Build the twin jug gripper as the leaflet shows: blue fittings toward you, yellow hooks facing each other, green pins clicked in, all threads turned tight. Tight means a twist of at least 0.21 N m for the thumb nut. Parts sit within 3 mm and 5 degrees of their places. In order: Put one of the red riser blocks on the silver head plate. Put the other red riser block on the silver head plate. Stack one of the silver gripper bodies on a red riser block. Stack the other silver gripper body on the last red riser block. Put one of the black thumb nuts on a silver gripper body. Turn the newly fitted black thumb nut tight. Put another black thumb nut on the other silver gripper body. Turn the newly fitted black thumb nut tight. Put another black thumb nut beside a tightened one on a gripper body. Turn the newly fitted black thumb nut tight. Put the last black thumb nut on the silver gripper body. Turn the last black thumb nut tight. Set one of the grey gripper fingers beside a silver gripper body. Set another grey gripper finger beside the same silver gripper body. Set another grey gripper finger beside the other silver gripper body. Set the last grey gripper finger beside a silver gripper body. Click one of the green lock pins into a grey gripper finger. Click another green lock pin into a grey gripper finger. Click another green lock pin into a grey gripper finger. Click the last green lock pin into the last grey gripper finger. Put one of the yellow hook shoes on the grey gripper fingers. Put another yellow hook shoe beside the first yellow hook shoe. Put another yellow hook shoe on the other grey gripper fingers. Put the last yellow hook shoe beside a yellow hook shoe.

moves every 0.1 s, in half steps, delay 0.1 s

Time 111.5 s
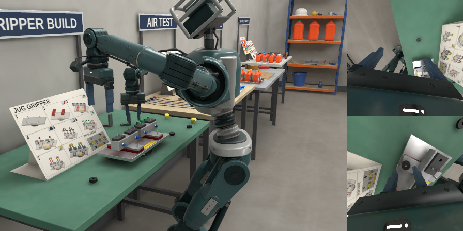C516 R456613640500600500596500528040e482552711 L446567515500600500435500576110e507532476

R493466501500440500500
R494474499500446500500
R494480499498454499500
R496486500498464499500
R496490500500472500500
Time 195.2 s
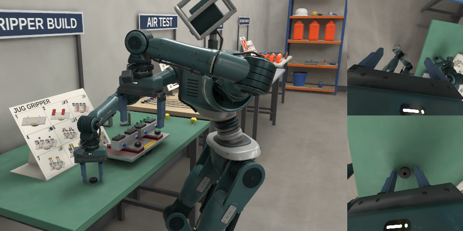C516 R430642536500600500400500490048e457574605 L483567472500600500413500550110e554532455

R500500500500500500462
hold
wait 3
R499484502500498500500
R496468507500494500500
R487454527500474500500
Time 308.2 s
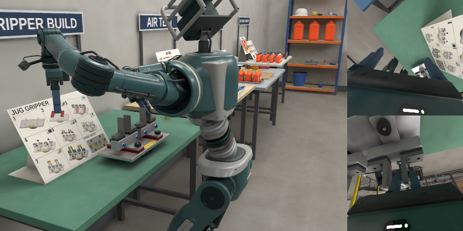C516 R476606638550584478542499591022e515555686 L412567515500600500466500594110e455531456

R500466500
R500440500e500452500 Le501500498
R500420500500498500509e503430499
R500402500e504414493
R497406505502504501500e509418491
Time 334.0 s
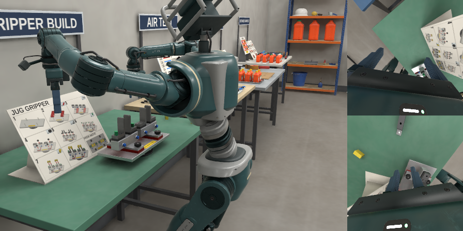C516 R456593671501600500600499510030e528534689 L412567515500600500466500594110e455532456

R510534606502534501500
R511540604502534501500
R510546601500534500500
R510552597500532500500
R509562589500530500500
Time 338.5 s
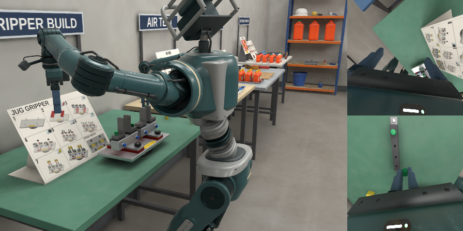C516 R467612701500600500599500484014e541544694 L412567515500600500466500594110e455531456

R518474411500462500500e512482499
R519478409500460500500
R519480409498460499500
R518482411498462499500
R517484412498464499500
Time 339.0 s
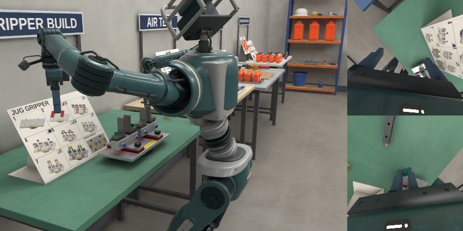C516 R472606677500600501598500520014e545540694 L412567515500600500466500594110e455531456

R516486414498464499500
R516490423498466499500
R513492433500470500500
R512498445500478500500
R507502459500484500500
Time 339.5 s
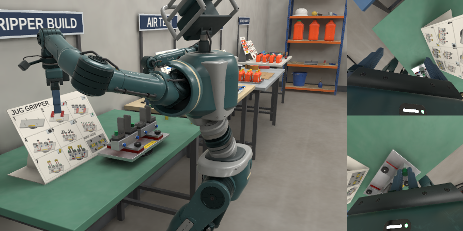C516 R476602655500600500587500550014e540538693 L412567515500600500466500594110e455531456

R504506473498488499500
R504506484498492499500
hold
hold
hold
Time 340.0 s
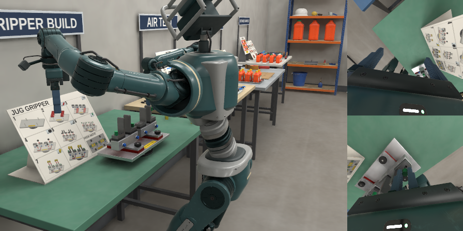C516 R477603648501600500582500558014e537538692 L412567515500600500466500594110e455531456

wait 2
R503506499501500503500
R505512498503500504500e503496499
R505514498504500502500
R502510501
R500510500
R500510500
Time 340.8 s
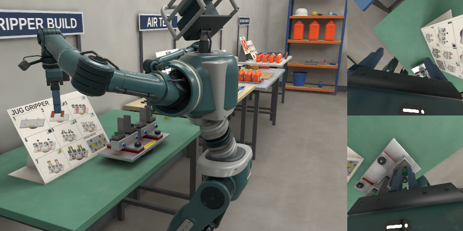C516 R478605648499600502582500558014e538538692 L412567515500600500466500594110e455531456

R500510500
R500510500
hold
hold
hold
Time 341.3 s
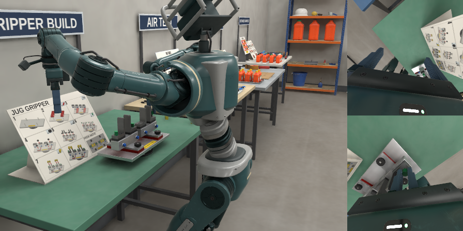C516 R478608648499600502582500558014e537538692 L412567515500600500466500594110e455531456

R498510499
R498516499
R498518499
R498516499
R498516499
R498518499
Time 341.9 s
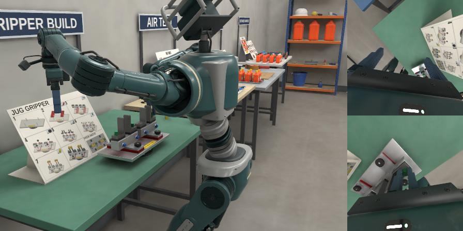C516 R478610648499600502582499558014e537539692 L412567515500600500466500594110e455531456

R498520499
R498516499
hold
hold
R500508500
R500500500
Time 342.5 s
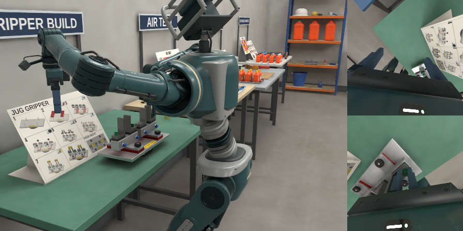C516 R478611648499600502582499558014e536540692 L413567515500600500466500594110e455531456

R499498497
hold
hold
hold
R499498497500500500512
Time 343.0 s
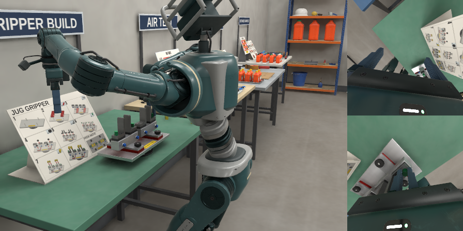C516 R478611648499600502582499558014e537540692 L412567515500600500466500594110e455532456

hold
R500498500
hold
hold
hold
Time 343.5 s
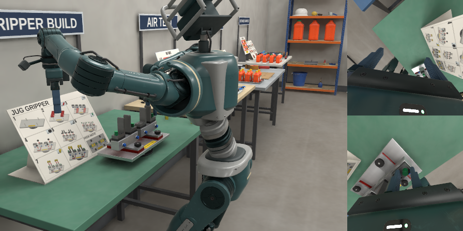C516 R478611648499600502582499558026e537540692 L412567515500600500466500594110e455531456

R500484500
R500466500
R498442504500502500500
R497428514500506500504
R493436546500516500500
R488456577498528499500e537490503
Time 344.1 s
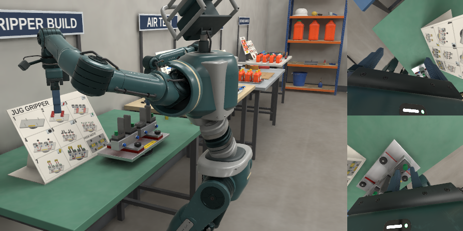C516 R478599649499600502583500556028e539536692 L412567515500600500466500594110e455531456

R485474593498534499500
R484486595500536500500
R485496593500536500500
R485502593500536500500
R486506596500536500500
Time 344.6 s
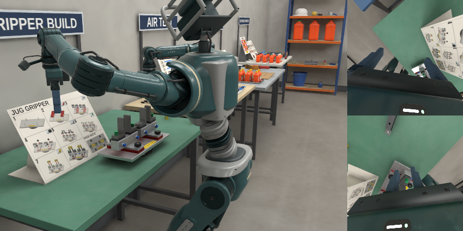C516 R474592670499600501595500532030e547537693 L412567515500600500466500594110e455532456

R484508595500536500500
R485514593500536500500
R485520593500536500500e487504500
R484528595500536500500e479500498
R482534594500536500500e470506498
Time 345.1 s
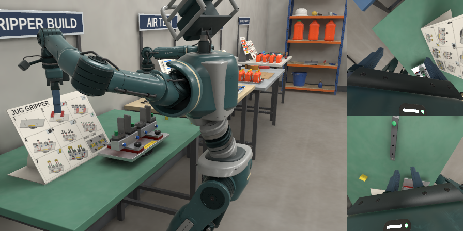C516 R471595695500600500600500499030e546539694 L412567515500600500466500594110e455531456

R484544590502536501500
R486556587502534501500
R487568576502528501500
R487576561500522500500
R493578537500514500500
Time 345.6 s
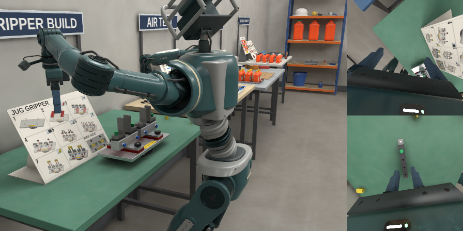C516 R467608721500600500594500466030e537543693 L412567515500600500466500594110e455531456

R496574518502508501500
R497562505
R497548501
R498532499
R498520499
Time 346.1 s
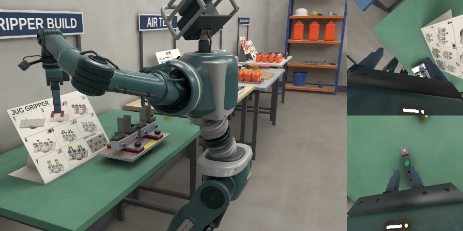C516 R466626727500600500591500459030e530551692 L412567515500600500466500594110e455531456

hold
R500502500
hold
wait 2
R508506502
R515514505
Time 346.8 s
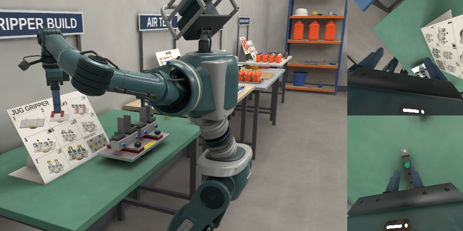C516 R466628727500600500591500459030e530553692 L412567515500600500466500594110e455531456

R513524504
R507530504
R502528501
R500522500
R500514500
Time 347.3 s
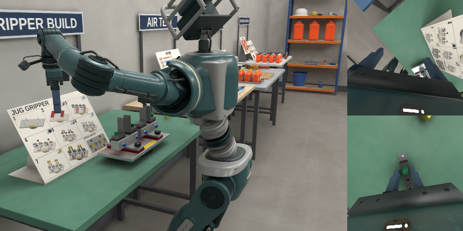C516 R469634727500600500591500459030e531555692 L412567515500600500466500594110e455531456

R500508500
R500504500
hold
R500500500500500500470
hold
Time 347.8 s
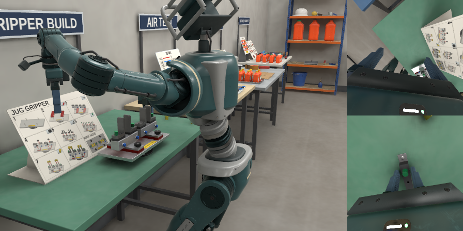C516 R469636727500600500591500459030e530556692 L412567515500600500466500594110e455531456

hold
hold
hold
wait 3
R500484500
R500462500
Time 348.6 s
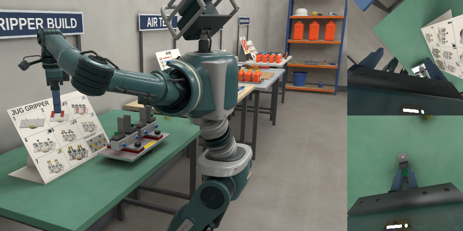C516 R469636727500600500591500459014e530556692 L412567515500600500466500594110e455531456

R500432500
R500412496
R500402482500492500500
R499406462500482500500e527454504
R498420432498472499500e530456502
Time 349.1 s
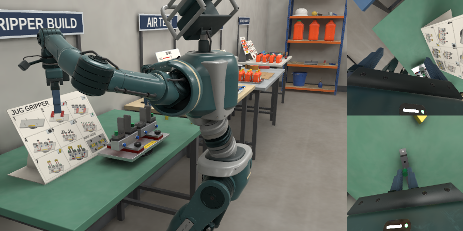C516 R469621727499600500591501460014e535548693 L412567515500600500466500594110e455531456

R498436410498464499500
R498450401500458500500
R497456398500456500500
R497462394498456499500
R497466391498454499500
